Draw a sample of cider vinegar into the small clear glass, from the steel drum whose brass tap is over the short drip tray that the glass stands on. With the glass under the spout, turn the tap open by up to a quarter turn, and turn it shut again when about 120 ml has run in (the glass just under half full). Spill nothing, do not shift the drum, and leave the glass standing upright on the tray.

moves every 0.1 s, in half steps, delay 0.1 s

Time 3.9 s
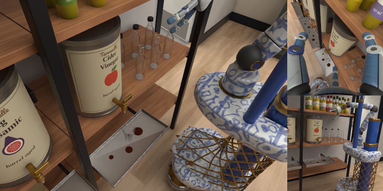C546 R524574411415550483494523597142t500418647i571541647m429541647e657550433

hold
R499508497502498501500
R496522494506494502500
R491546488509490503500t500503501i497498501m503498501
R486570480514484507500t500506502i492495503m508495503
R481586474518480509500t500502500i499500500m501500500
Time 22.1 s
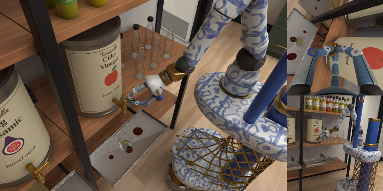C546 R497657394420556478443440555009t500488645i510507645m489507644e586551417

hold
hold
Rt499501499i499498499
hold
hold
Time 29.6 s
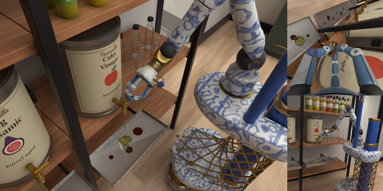C546 R495657398439556443424439522009t500487646i510505645m490506644e578555433

R497502503t500505498i495499498m506495496
hold
Rt500504498i496499498m505496497
Rt500502499i499500499m502499499
Rt500499500i501500500m500501500
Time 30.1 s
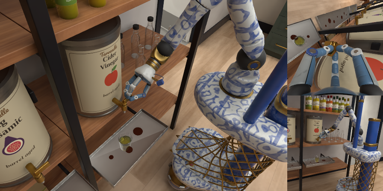C546 R495657399442556441423439519009t500487646i510506645m490506644e576555434

Rt500499500i501501500m499501500
Rt500498500i502501500m498501500
Rt500498500i503502500m497501500
Rt500496500i504502500m497502500
R499500502m498501500
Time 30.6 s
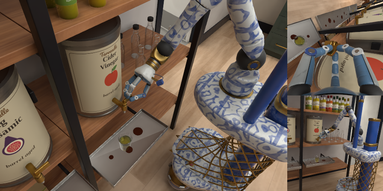C546 R494657399442556441423439519014t500483646i512507645m488507644e576555434

Rt500497499
hold
Rt500500499
R503496503t500500501i501501501m499501501
R510492508500502500500t500497501i505503501m494503502
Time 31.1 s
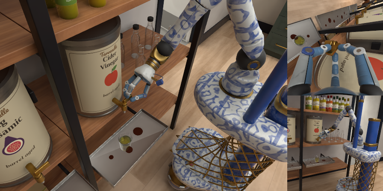C546 R494657399442556441423439518020t500480645i516508645m487508644e577555435

R519486513t500494501i506504501m492504502
R528478518500504500500t500497501i504503501m495503502
R541470523500504500500t500494500i506504500m492504501
R553464525500504500500t500498500i503502500m497502500
R564462523t500493500i507504500m493504500
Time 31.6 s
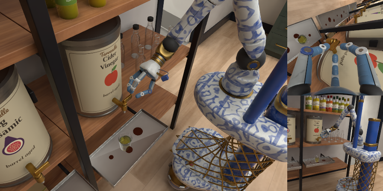C546 R502652404440556443424439521036t500474646i522513646m478513646e588549435

R568462518t500498500i502501500m498501500
R563466514t500493500i506504500m494504500
R554472510t500490500i509505500m490505500
R536482506t500485500i514508500m486508500
R523488506t500486500i513508500m487508500
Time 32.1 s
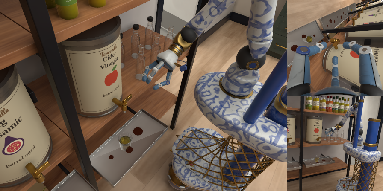C546 R518643408439556443424439522056t500463647i531518646m469518646e605544433

hold
R504498499t500495500m495503500
Ri502501500
hold
hold
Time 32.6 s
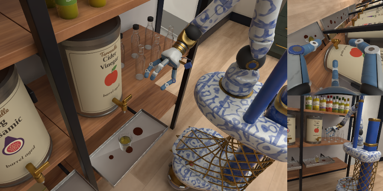C546 R520642408440556443424439522081t500451647i542524646m458524646e607543433

hold
hold
hold
hold
hold
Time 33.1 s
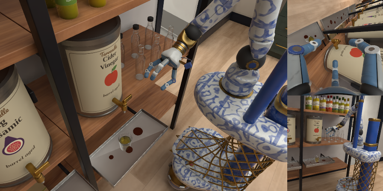C546 R520642408440556443424439522081t500451647i542524646m458524646e607544433

hold
hold
hold
hold
hold
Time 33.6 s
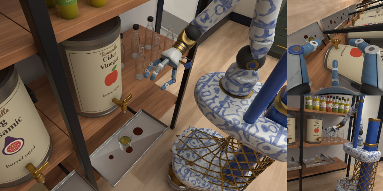C546 R520642408440556443424439522081t500451647i542524646m458524646e607544433

hold
hold
hold
hold
hold
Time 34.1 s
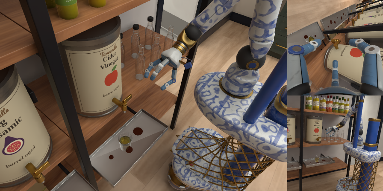C546 R520642408440556443424439522081t500451647i542524646m458524646e607544433

done
